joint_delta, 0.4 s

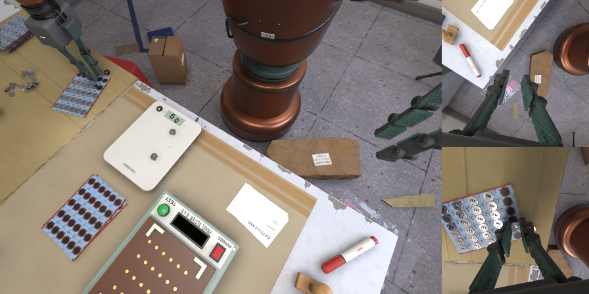R joints 120 77 -105 87 -69 79 -79, 672 -310 775, 0 -1 -100, -95 -32 0, 17. L joints 105 97 -54 107 118 -111 -24, 574 419 966, 0 -5 -100, -92 -38 2, 26. Torso joints 135. Camera 830 291 1247, -33 -25 -91, -57 82 -2

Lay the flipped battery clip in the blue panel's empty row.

R489503501502501489496496
